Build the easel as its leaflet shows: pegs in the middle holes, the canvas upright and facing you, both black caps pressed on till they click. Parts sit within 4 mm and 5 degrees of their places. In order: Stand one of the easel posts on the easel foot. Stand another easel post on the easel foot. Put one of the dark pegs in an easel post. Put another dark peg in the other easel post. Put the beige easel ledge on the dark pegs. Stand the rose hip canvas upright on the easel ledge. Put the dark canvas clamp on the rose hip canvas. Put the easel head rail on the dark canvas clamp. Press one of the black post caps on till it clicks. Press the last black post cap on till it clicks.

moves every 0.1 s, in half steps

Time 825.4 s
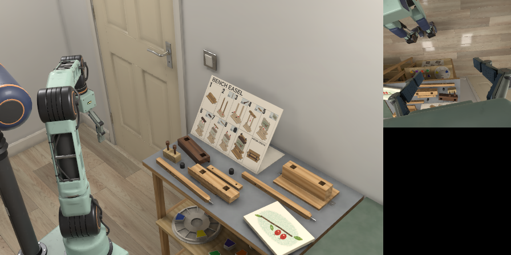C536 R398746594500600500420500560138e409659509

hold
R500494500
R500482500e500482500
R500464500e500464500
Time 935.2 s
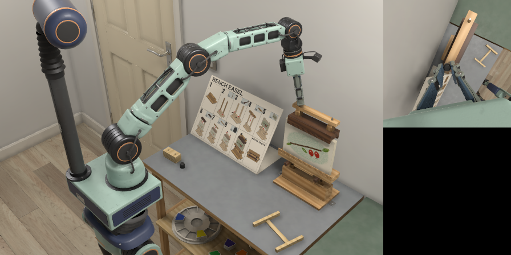C536 R593732621521598497486500401021e497673591

R498508499
R500514500
R500514500
R500516500
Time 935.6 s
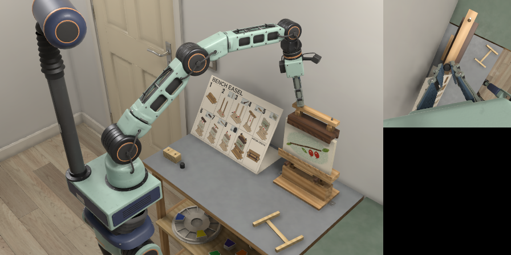C536 R593733621522597497486500401021e497672591

R500518500499500502500
hold
hold
R502512501
R502506501
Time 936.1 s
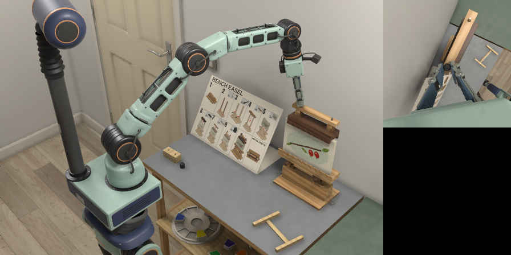C536 R593733621522597497486500401021e497672591

R502502501
R500496500
hold
hold
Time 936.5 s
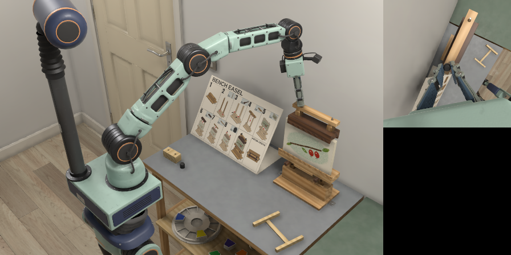C536 R593733621521598497486500401021e497673591

hold
R498496499500500500525
hold
hold
hold
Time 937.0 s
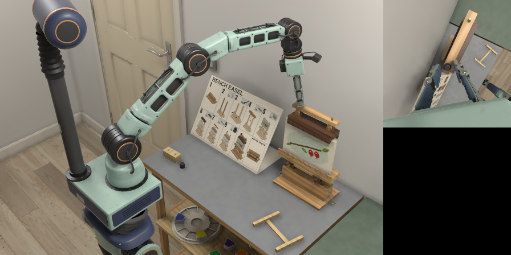C536 R593732621521598497486500401044e497673591

hold
R500500500
R497484501
R492456502
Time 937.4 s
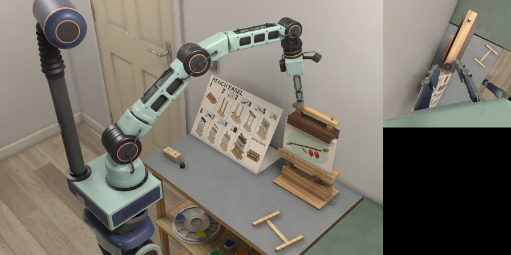C536 R593731621521598497486500401046e497673591

R474452507498502499500e472480506
R448476513498508496500e443452513
R430512523496512495500
R422540523494516494500
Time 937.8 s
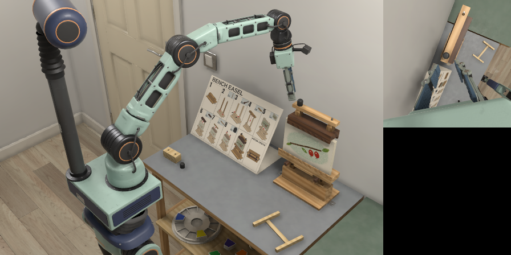C536 R583727624524597494481499402046e486664593

R421558525494518494500
R419562525494518494500
R419560525496516495500
R420560524496516495500
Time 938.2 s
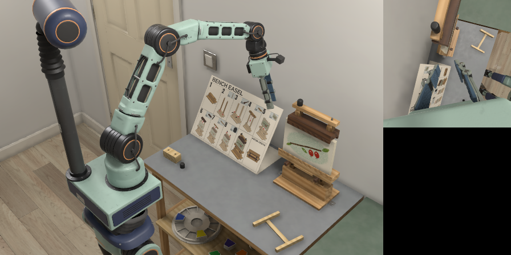C536 R567738629527596488470497405046e472656595

R419562525494516494500
R420560526496516492500
R419560525494518494500
R419560525496518495500
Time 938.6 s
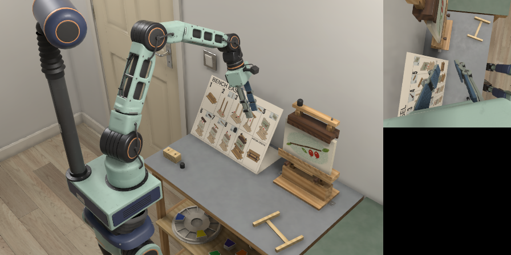C536 R547753635531593481456496410046e462654599

R420562526496516495500
R419562525494516494500
R419562525494518494500e461516544
R419562525496518495500e460520546
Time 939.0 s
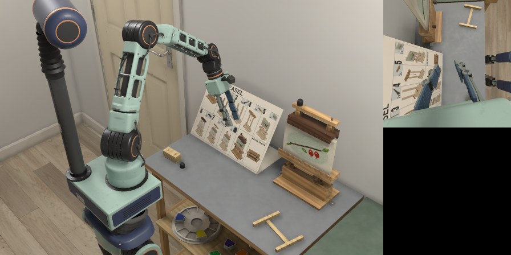C536 R530767640533591473445495417046e454657607

R419560525496516495500
R420560524497516493500
R419562525496516492500
R419562525494518494500
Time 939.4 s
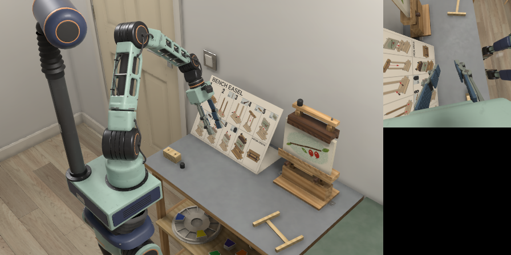C536 R512780646534588466435496424046e445663618

R420560526496518495500
R421560525496516495500
R419562525496516495500
R417562527497516493500
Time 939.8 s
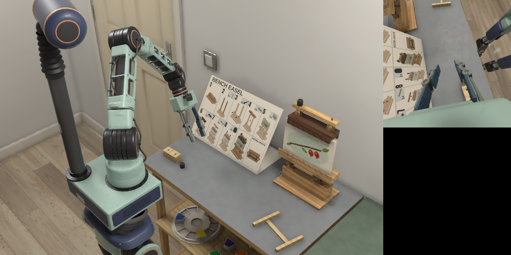C536 R494794651533585459425497434046e437673628

R420560524497516493500e454556541
R422560523496516495500
R432556520496514495500
R446550512498512496500
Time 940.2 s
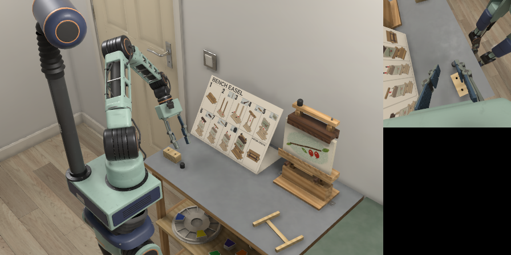C536 R477807656532582452418499443046e428685637

R465542503499508497500
R486530496
R500520493
R504510493
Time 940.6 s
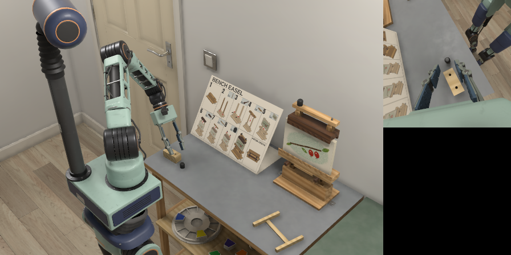C536 R473814656532581450416500446046e426691639

R505506496
hold
hold
hold
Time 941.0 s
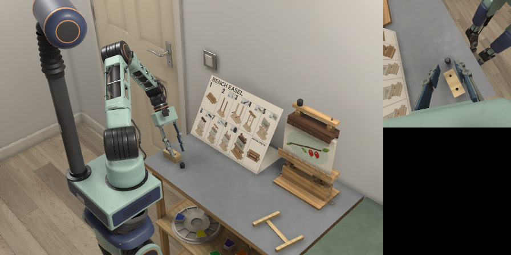C536 R473815655532581451416500446046e427691639

R506516487499500502500
R514532476
R518540473
R515538477500500500500
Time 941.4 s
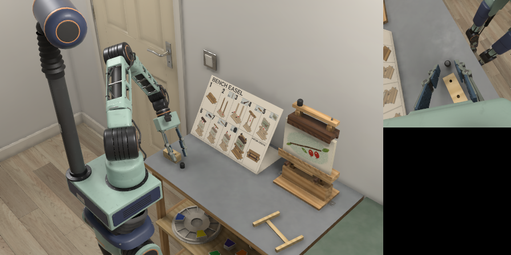C536 R476820651531581450416499446046e428694641

R513534477
R509528482
R507518490
R503510495
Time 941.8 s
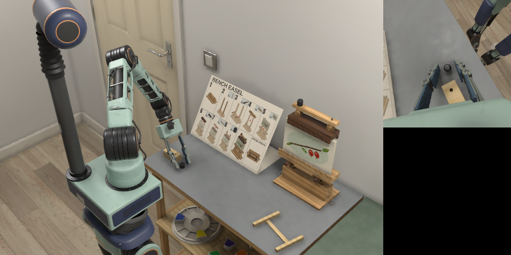C536 R478827648531581450416499446046e430697642

hold
hold
R500500500
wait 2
R500500500500500500460
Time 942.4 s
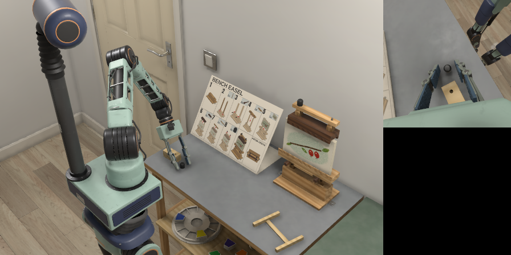C536 R478827647531581450416499446046e430697642

R500500500500500500460
R500500500500500500460
R500500500500500500464
hold
